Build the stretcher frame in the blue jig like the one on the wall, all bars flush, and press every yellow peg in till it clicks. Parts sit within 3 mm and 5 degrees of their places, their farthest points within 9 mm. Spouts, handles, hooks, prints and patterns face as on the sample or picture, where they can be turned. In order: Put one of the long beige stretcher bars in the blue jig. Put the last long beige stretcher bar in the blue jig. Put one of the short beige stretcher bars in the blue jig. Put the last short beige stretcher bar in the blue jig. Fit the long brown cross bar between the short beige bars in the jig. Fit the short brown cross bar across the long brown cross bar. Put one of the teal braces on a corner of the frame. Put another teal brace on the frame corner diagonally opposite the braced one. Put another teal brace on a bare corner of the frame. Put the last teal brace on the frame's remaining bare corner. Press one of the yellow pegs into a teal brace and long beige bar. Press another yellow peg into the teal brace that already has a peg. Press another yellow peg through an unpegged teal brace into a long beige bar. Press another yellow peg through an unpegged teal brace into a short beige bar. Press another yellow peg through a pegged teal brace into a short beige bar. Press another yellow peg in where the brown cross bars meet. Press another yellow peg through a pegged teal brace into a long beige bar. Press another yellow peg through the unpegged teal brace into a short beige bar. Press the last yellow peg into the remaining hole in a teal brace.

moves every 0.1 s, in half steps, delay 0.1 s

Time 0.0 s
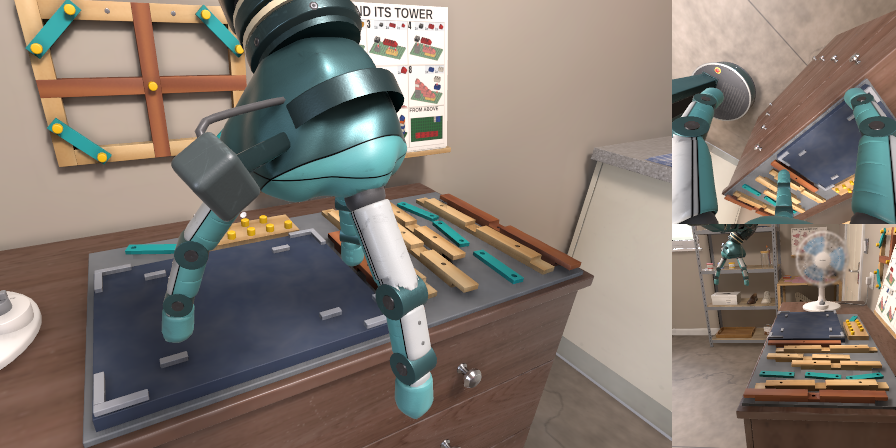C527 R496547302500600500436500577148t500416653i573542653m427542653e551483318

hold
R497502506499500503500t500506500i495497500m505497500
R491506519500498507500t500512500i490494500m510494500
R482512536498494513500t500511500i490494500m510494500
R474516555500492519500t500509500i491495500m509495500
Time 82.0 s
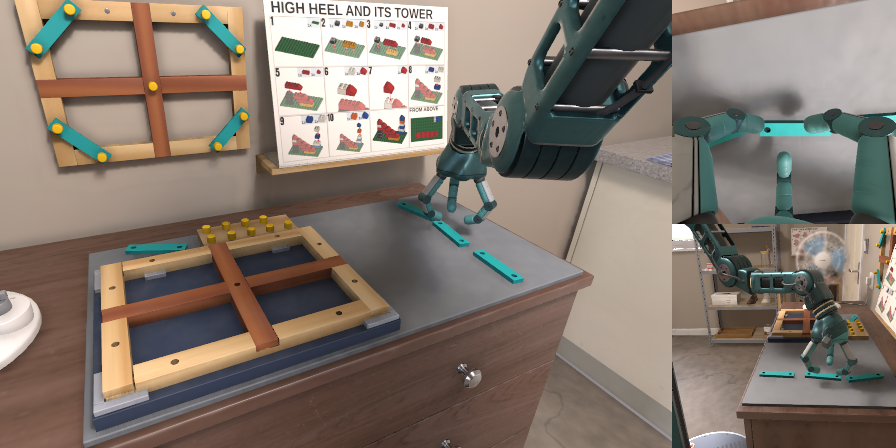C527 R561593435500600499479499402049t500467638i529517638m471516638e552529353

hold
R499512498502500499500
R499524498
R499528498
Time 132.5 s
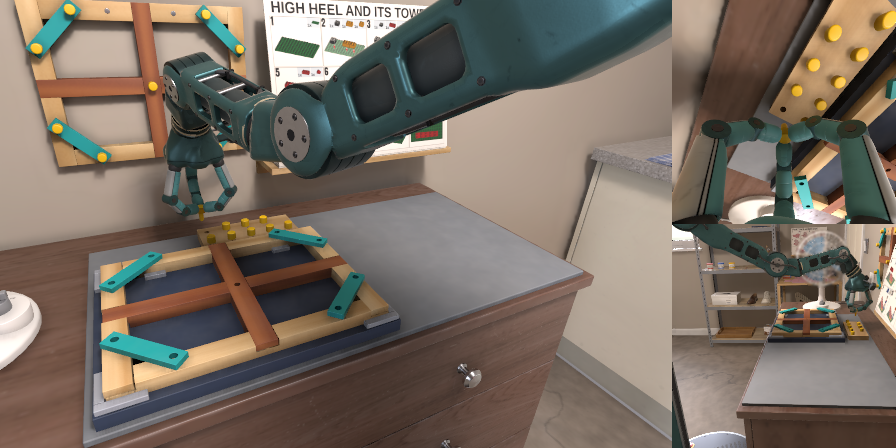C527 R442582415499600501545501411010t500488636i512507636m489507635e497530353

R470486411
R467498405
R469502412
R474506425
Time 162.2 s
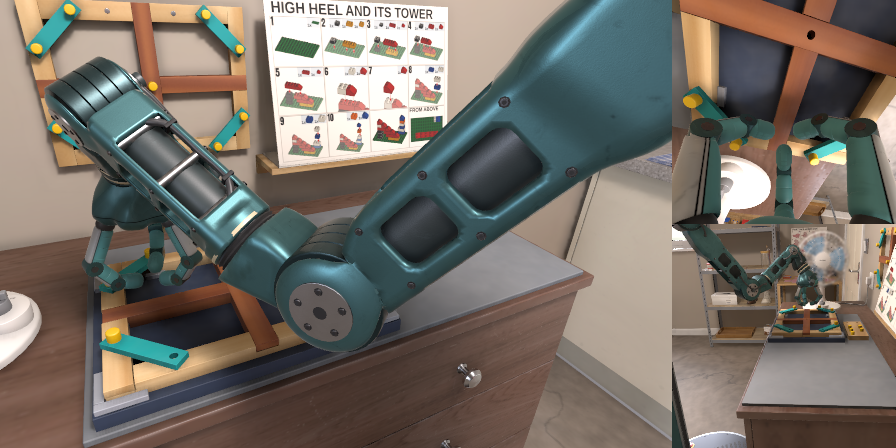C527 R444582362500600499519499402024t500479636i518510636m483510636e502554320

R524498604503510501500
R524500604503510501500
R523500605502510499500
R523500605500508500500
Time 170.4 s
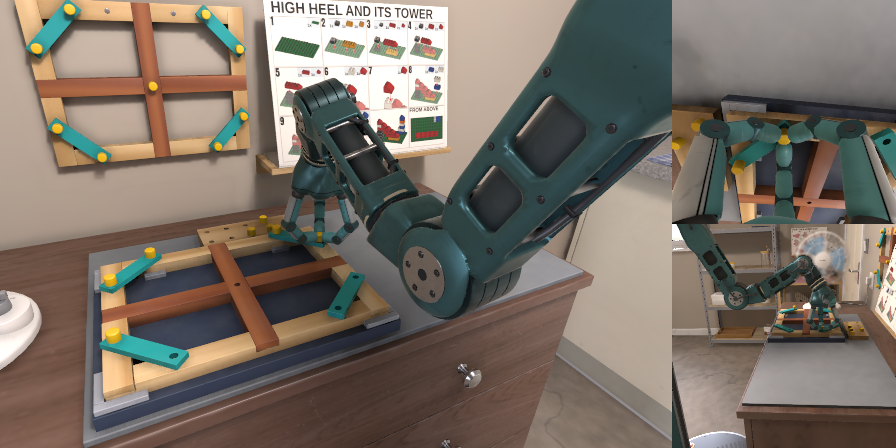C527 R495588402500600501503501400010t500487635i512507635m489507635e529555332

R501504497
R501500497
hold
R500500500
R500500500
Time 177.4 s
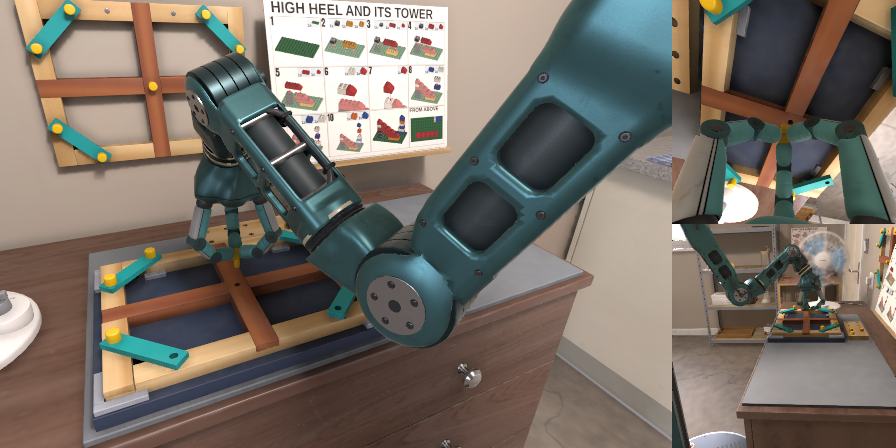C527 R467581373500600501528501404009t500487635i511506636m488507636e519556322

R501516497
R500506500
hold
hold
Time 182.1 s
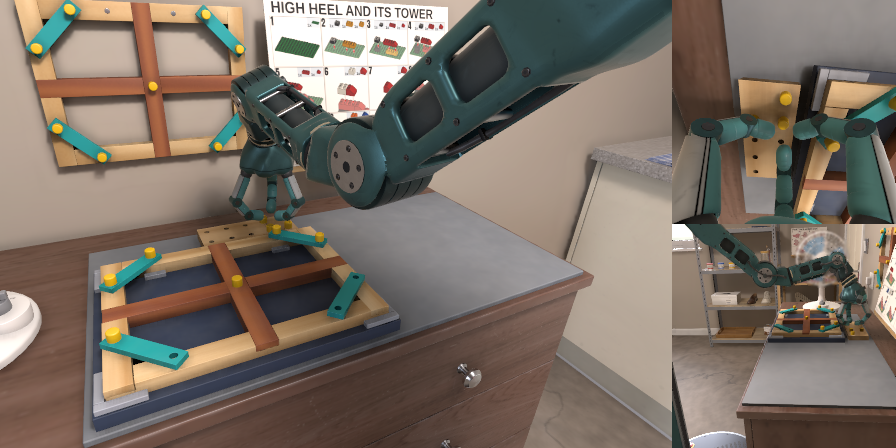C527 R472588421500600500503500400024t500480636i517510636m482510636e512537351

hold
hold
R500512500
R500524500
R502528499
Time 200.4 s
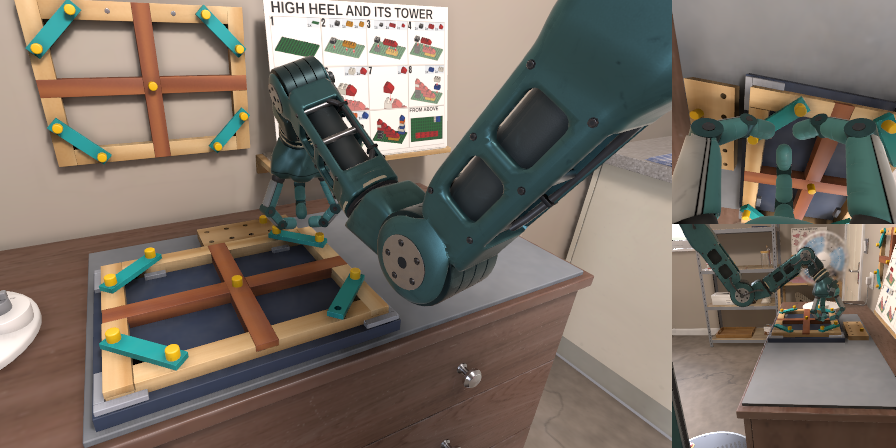C527 R486581405503600506513505401024t500480637i517510636m482510637e523552336

R435510578509492499500
R437520567509492499500
R450528560507494500500
R465528551
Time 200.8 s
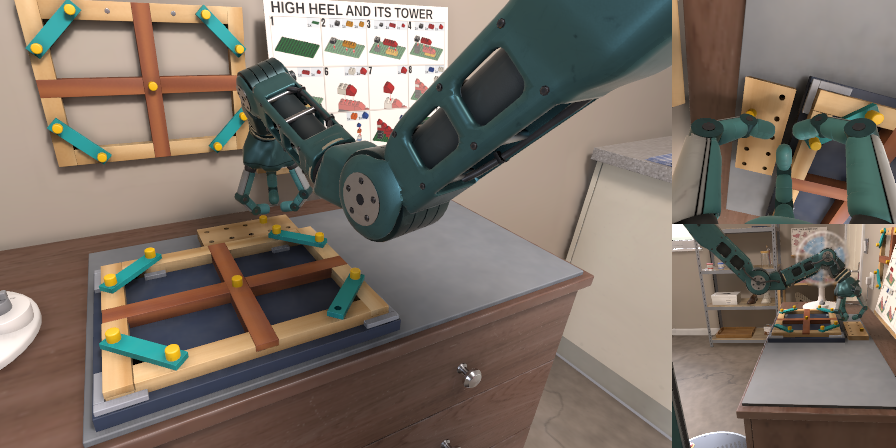C527 R473583421503599511519510402024t500480637i517510636m482510637e514542347

R478524541
R487516529
R495508515
hold
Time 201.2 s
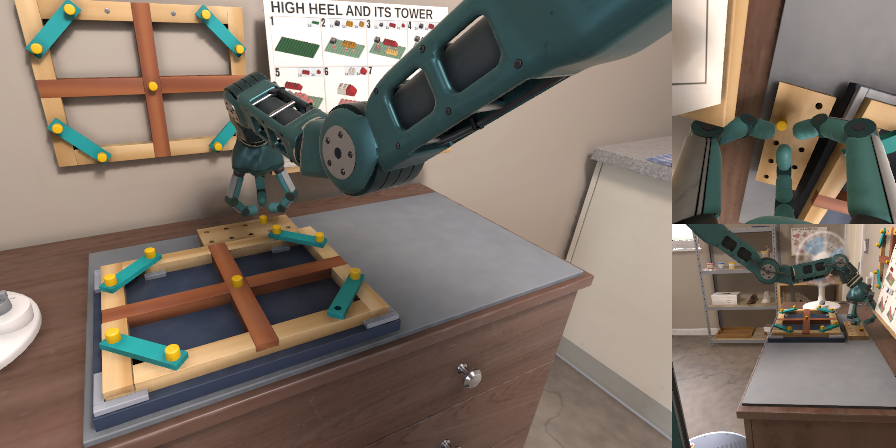C527 R468588430503599512520511403024t500480637i517510636m482510637e509533353

hold
R499500498
R499502498
R500512500
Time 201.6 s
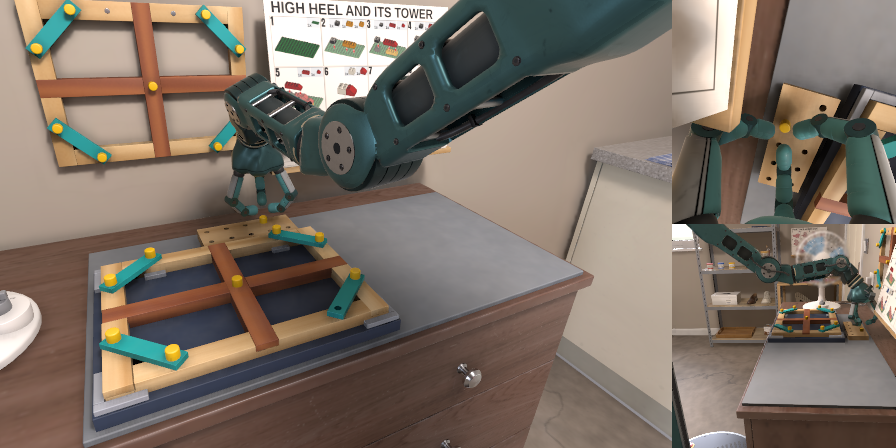C527 R467588431503599513520512403024t500480637i517510636m482510637e509533353

R500524500
R500528500
R500524500
R500514500
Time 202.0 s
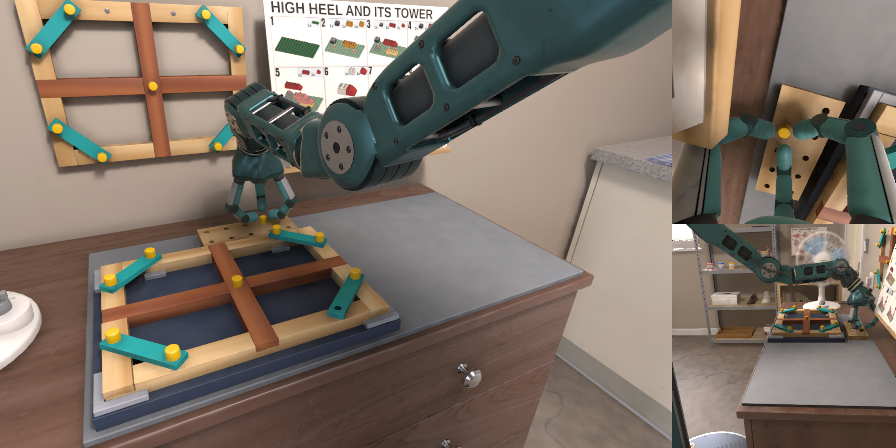C527 R467592431503599512520512403024t500480637i517510636m482510637e509533354

hold
hold
Rt500503500i498499501m503498500
Rt500505500i496498501m505497500
Rt500505500i496498500
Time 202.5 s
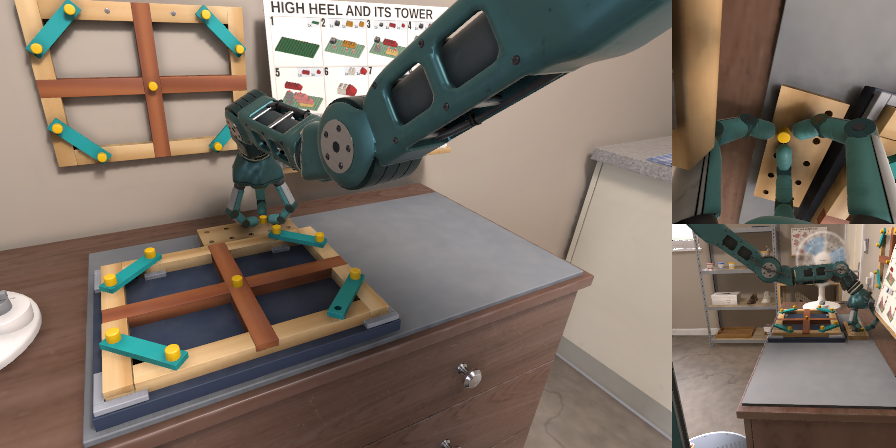C527 R467594431503599513520512403023t500480637i517510636m483510637e509533354

Rt500505500i495497500m505497500
Rt500504500i495497500m505497500
Rt500499500i495497500m505497500
Rt500503497i494497495m506497495
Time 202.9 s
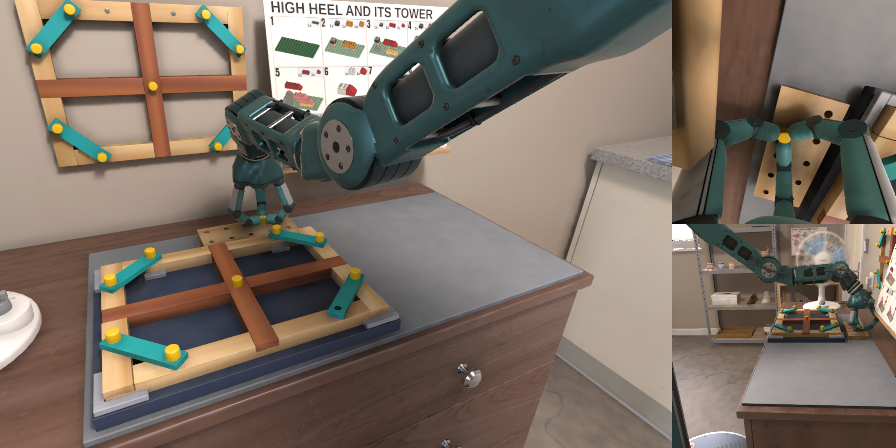C527 R467594431503599513520512403012t500486637i513507637m488507637e509533354

Rt500512490i484491485m516491485
Rt500519484i477486474m523486474
Rt500519485i475486473m525485472
hold
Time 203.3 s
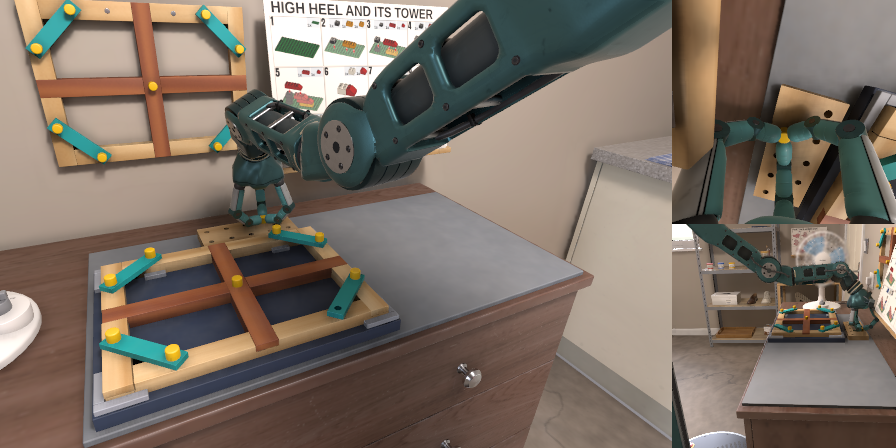C527 R467594431503599513520512403009t500487635i512507636m489506637e509533354

hold
hold
R500490500
R500480500
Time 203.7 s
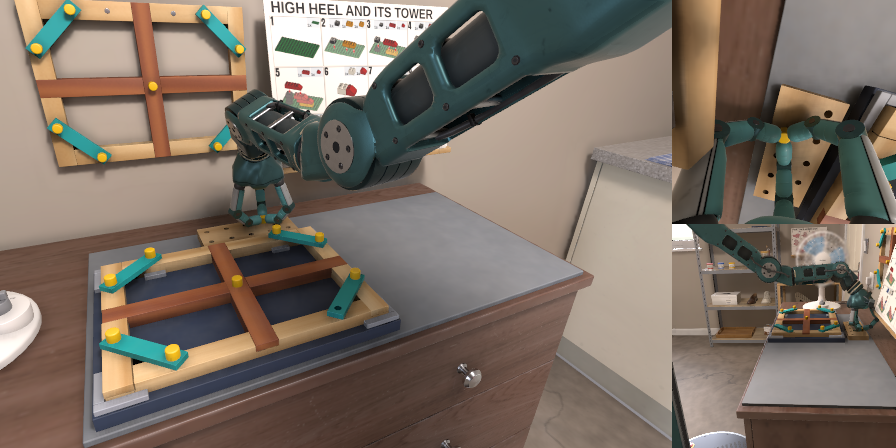C527 R467594430503599513520512403009t500487635i512507636m489506637e509533354

R502474499
R503474494
R512472477
R522470455
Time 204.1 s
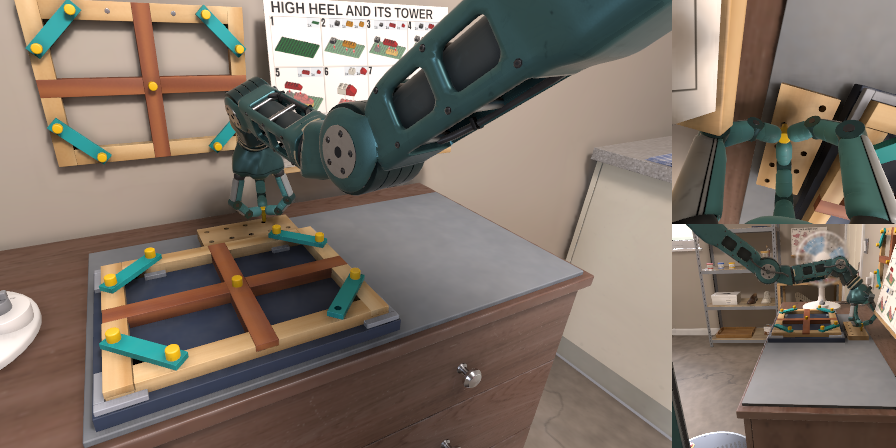C527 R468589430503599513520512403009t500487635i512507636m489506637e509534353

R530458441497500499500
R531448435496502500500
R537462420494502501500
R545486406493502500500
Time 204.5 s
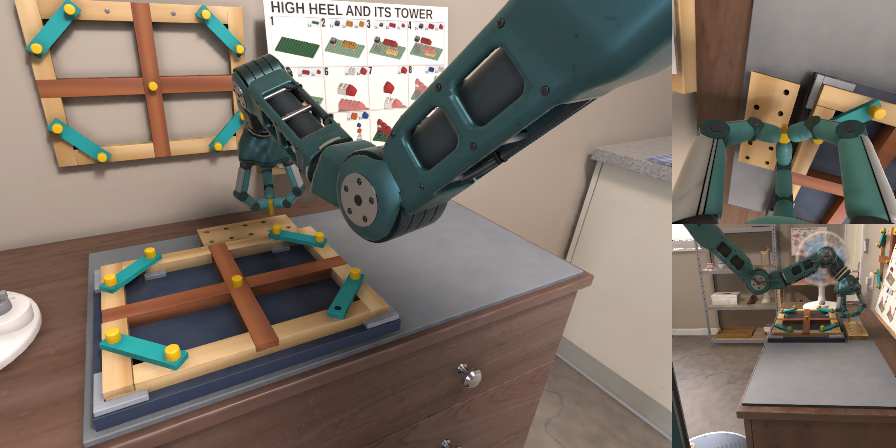C527 R474580417502599512519511402009t500487635i512507636m489506637e514543345

R548500397493502500500t500518486i475485472m525485471
R548500397493502500500
R550502396493502500500
R550502396493500500500
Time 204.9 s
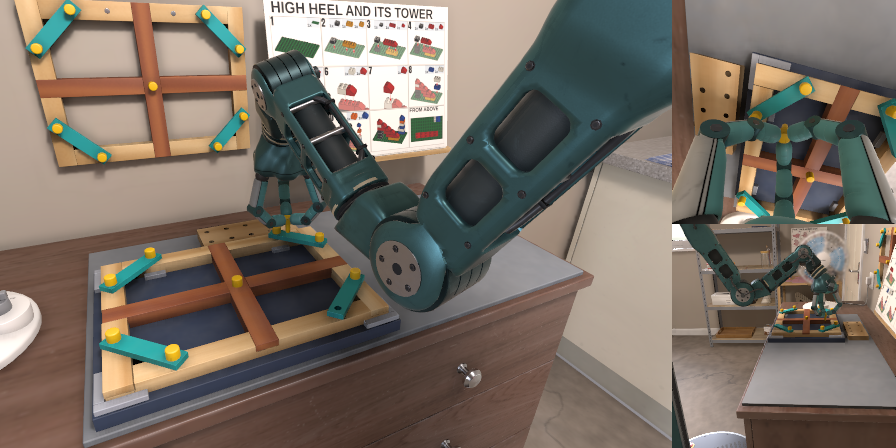C527 R484579396501600508518507402009t500487635i512507636m489506637e522554332

R550502396494500501500
R549502399494500501500
R549502399493498500500
R547502403493498500500
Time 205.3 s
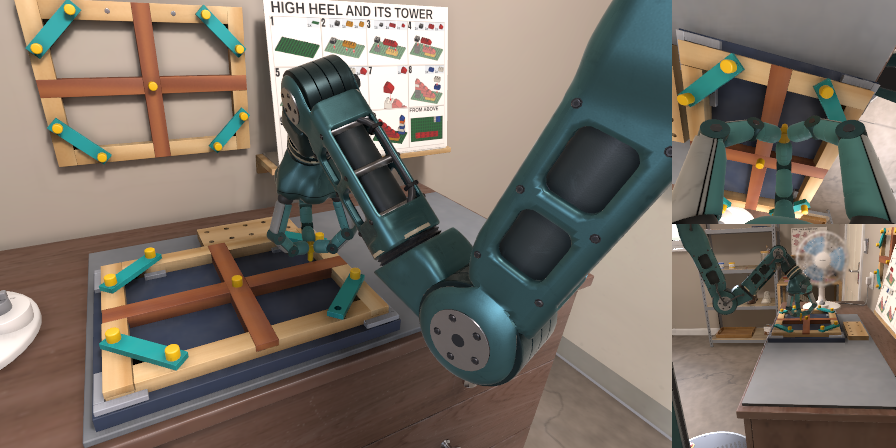C527 R494579375500600504518504402009t500487635i512507636m489506637e533561318

R541506416493498500500
R534512431t500518487m525485470
R522518455496498500500
R511520475
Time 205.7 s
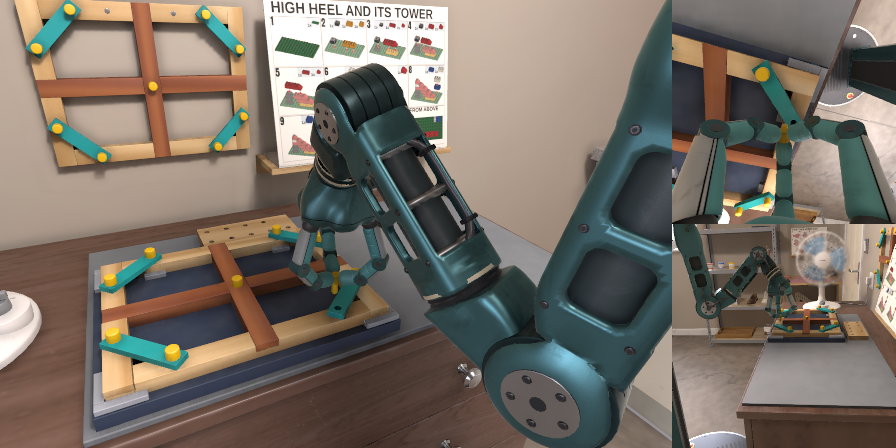C527 R502581358500600501520501402009t500487635i512507636m489506637e543564306

R504514491
R501506497
hold
hold
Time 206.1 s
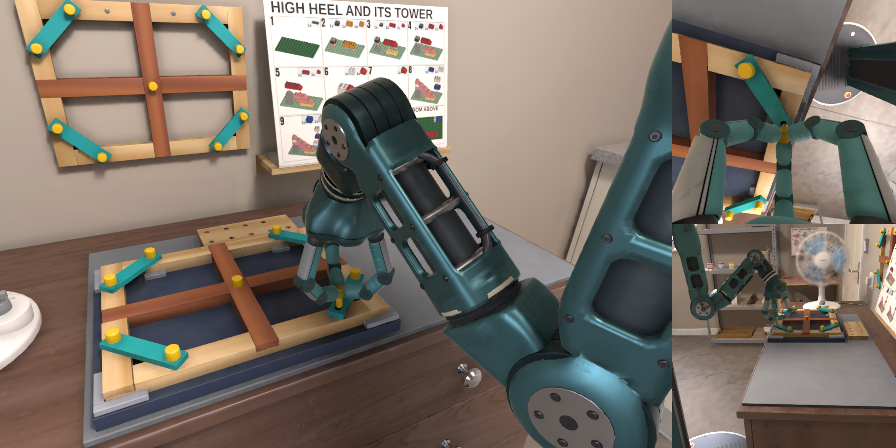C527 R503583356500600500520500402009t500487635i512507636m489506637e547564303

R498504501
R498508504
R499510503
R500512500t500517488
R502512499
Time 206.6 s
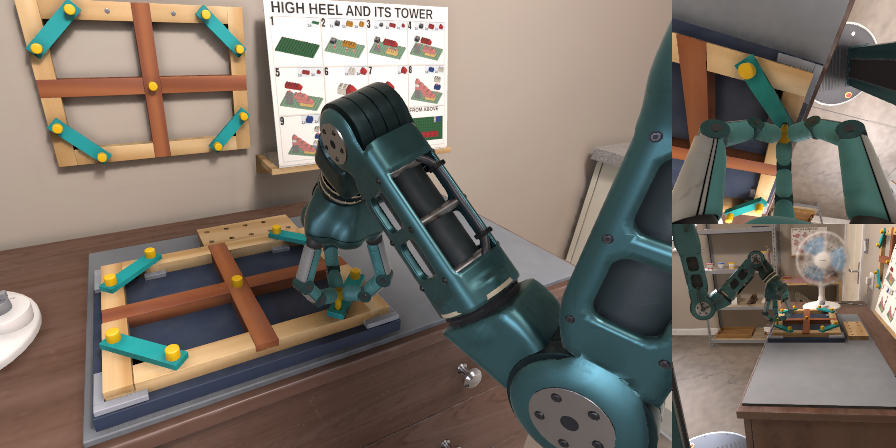C527 R502584356500600500520500402009t500487635i512507636m489506637e547564303

R502512499
R502514499
R500516500
R500518500499500498500
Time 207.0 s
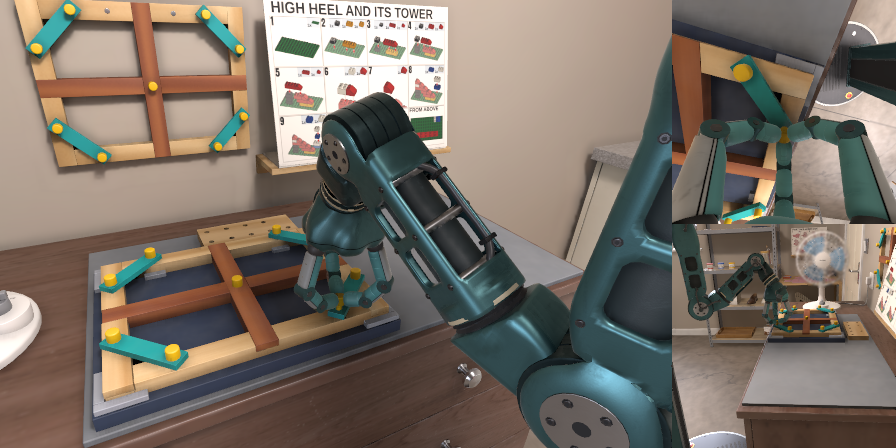C527 R503586356500600500520500402009t500487635i512507636m489506637e548564301

R502522499
R502524499
R502522499
Rt500519485i475486474m525485473
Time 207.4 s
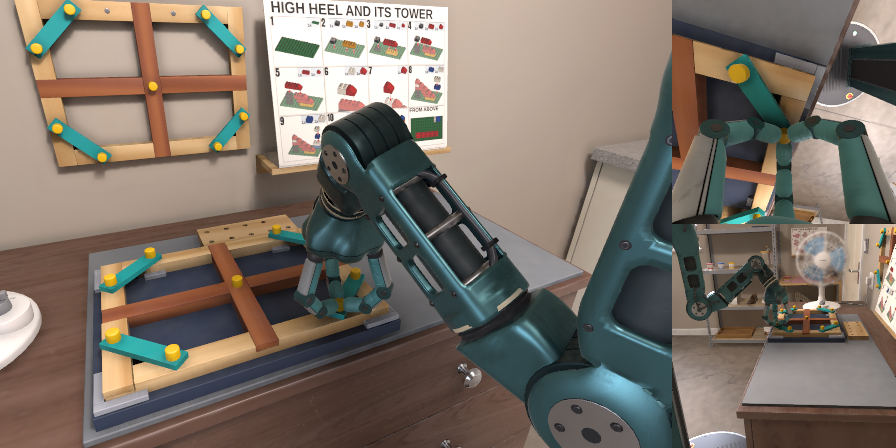C527 R503588356500600501520501402010t500487635i512507636m489506636e549564301

hold
R500514500
R500508500
R501504502
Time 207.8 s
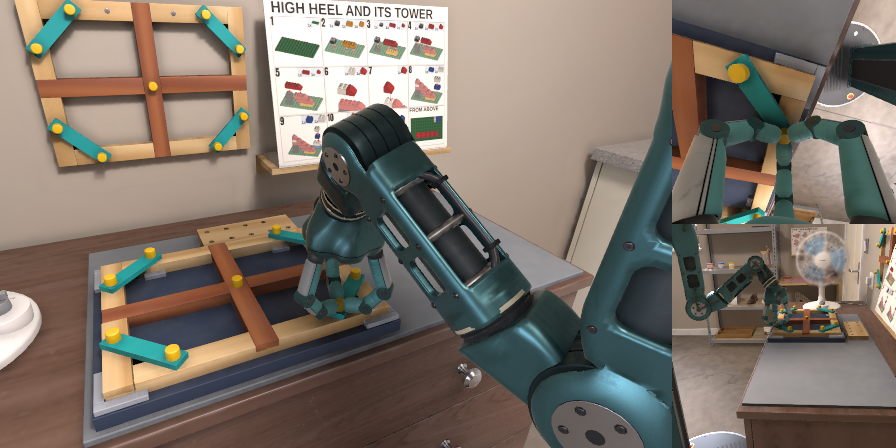C527 R503588356500600501520501402010t500487634i512507636m489506636e549564301

R501500502
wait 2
R500500500t500514489i480488481m521488480
R500498500t500505497i492495495m508495495
Rt500499500i500500501m500500501
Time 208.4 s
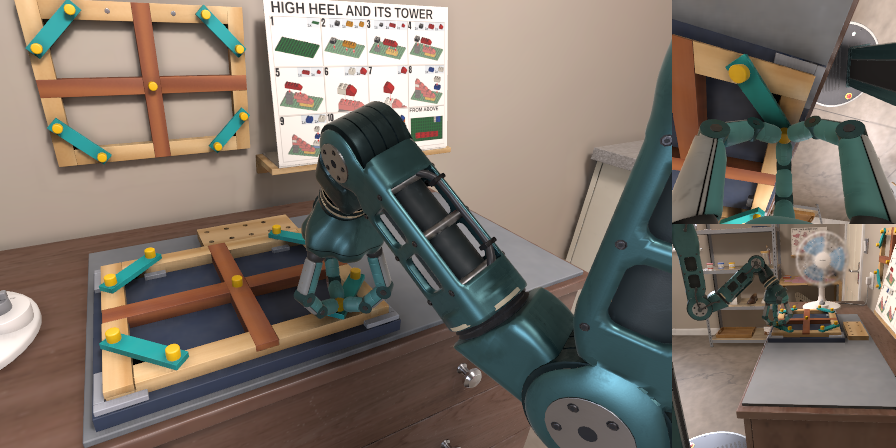C527 R503588356500600500520500402009t500487635i512507636m489506637e549564301

Ri501501500m499501500
R500492500t500498500i502501500m498501500
R500482500t500497500i502501499m498501499
R498472501t500494500i505503499m494503499
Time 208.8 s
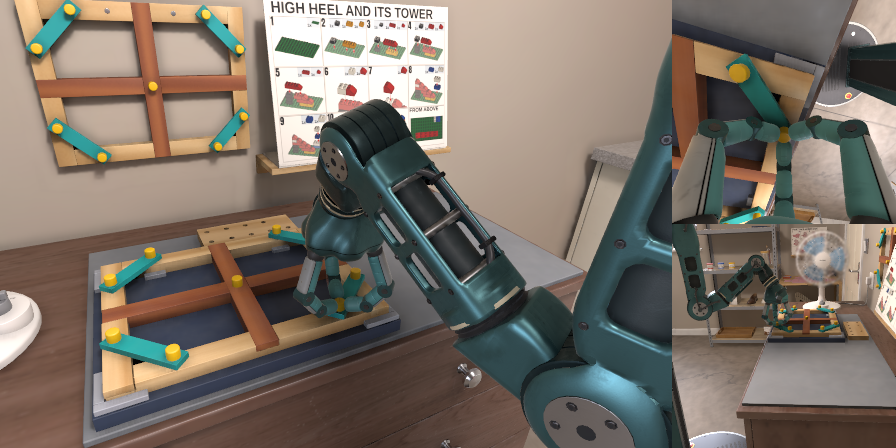C527 R503587356500600500520500402013t500486635i513508637m487507637e548564301

R498464501t500495501
R500468500i503502500m496502500
R500476500
R500488500
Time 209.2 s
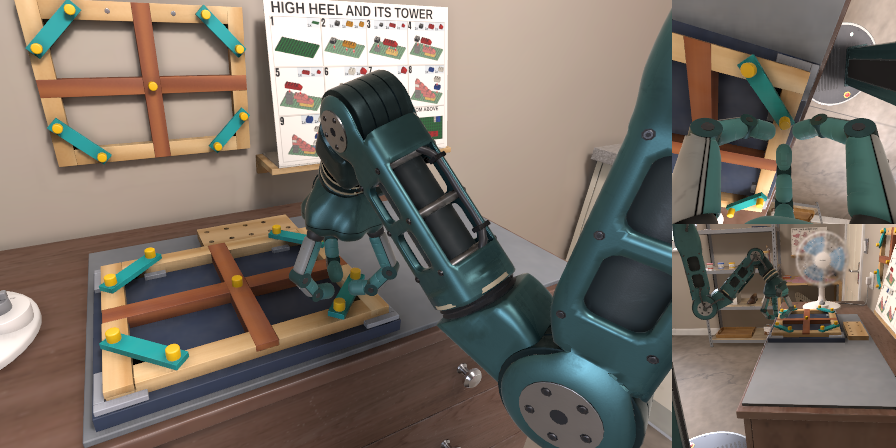C527 R503581356500600500520500402024t500480636i517510636m482510636e545564304

hold
hold
R496490505501500502500t500497500i503501500m498501500
R492476510505500504500t500492500i507504500m493504500
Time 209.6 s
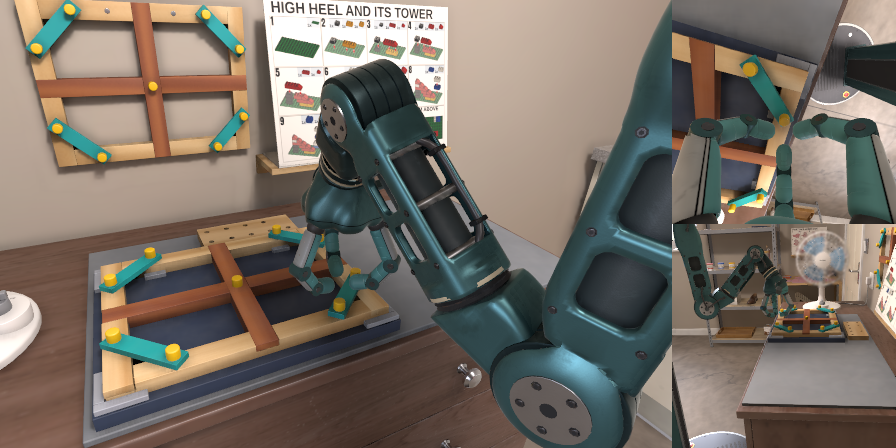C527 R503579356500600500520500402024t500480636i518510636m482510637e544564305

R485460518509500507500t500487503i512507503m488507503
R481448523510500508500t500486508i515509510m485509510
R479444524510500508500t500484515i515509515m484509515
R481448523510500508500t500484512i516509512m484509512
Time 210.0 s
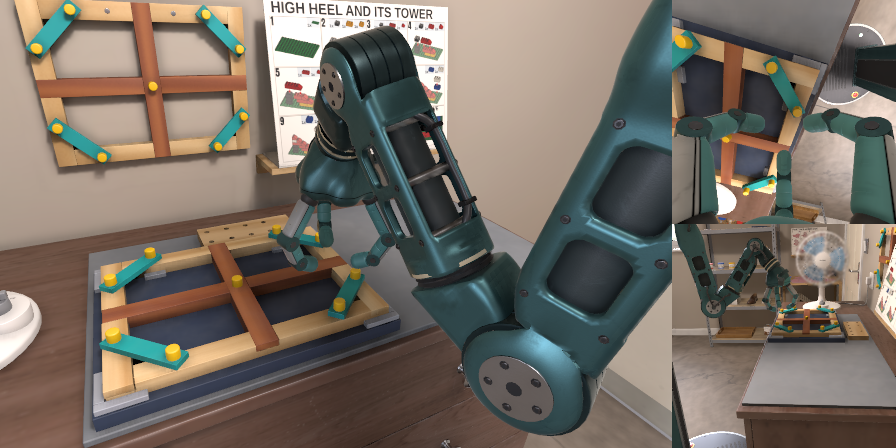C527 R499570360495600506520507402055t500465642i531518643m469518643e540563309

R485458518509500507500t500483507i515509506m485509506
R491472512505500504500t500481503i515509502m485509502
R494486506t500480501i516509501m484509501
Rt500481500i516509500m484509500
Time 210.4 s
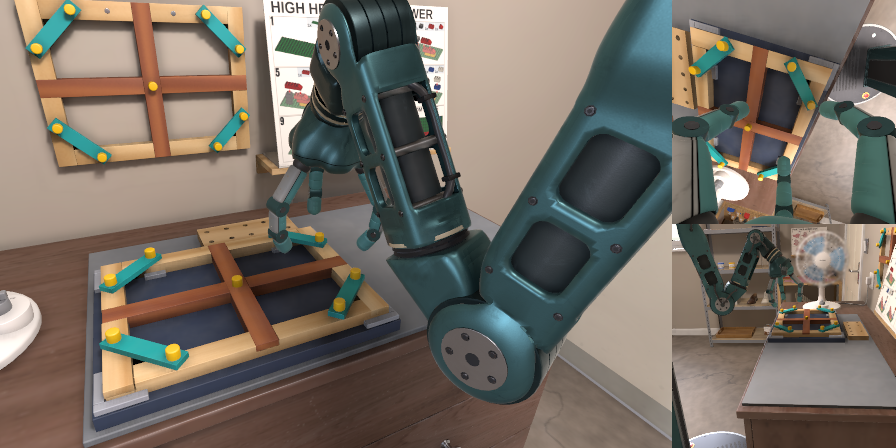C527 R496562363491599511520512403099t500442653i550529652m450529653e534561314

R500500500t500482500i516509500m484509500
Rt500482499i515509499m485509499
Rt500489500i511506500
Rt500494500
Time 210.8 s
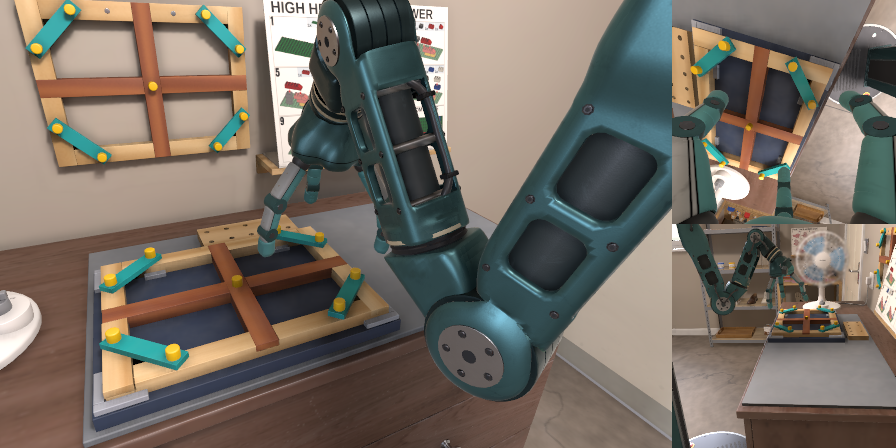C527 R496562363491599511520512403146t500418653i570540652m430541653e533561315

hold
hold
hold
Rt500501500
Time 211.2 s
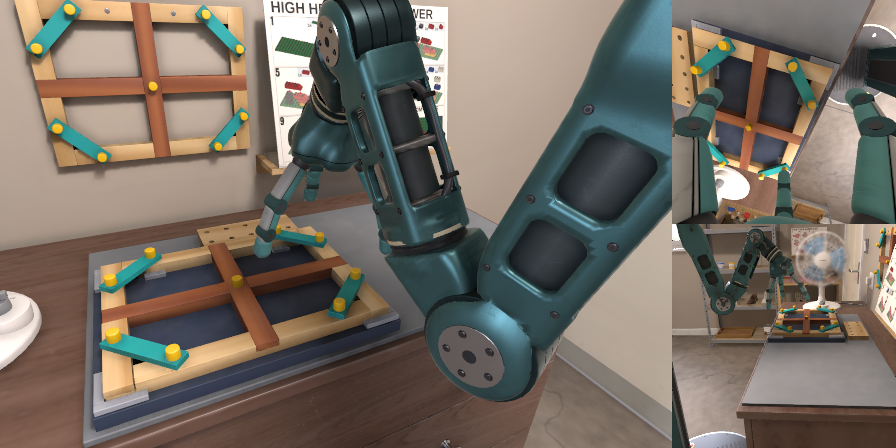C527 R496562363491599511520512403148t500415653i573542653m427542652e533561315

hold
hold
hold
hold
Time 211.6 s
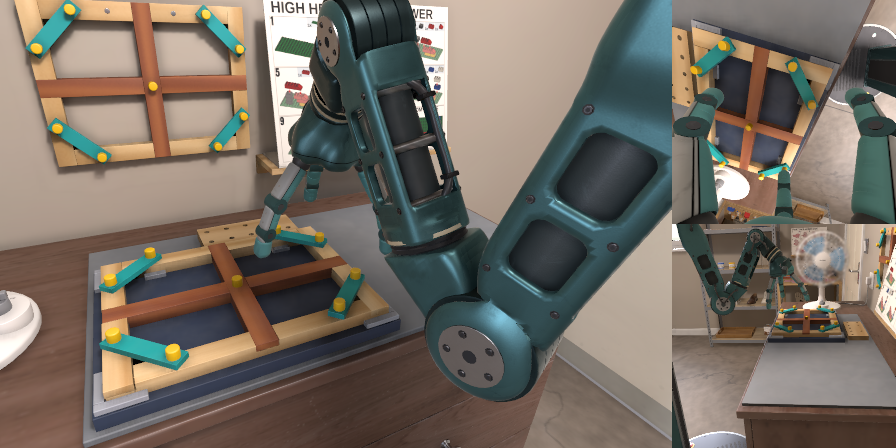C527 R496562363491599510520512403148t500416653i573542653m427542652e533561315

hold
hold
hold
hold
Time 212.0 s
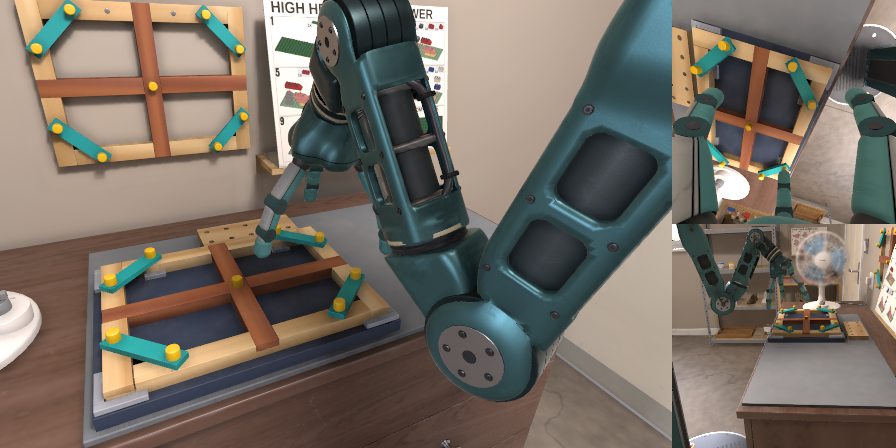C527 R496562363491599510520512403148t500416653i573542653m427542652e533561315

done
